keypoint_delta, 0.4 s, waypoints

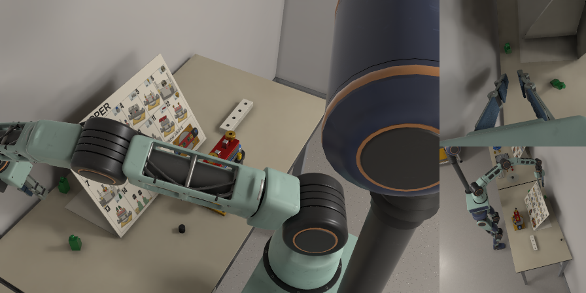R -447 944 752, 12 94 31, 95 -2 -32, 26. Base. Camera 1054, 1 72 69, 100 -1 0

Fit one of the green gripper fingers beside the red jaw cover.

R531528572495498503496500504 B500500500
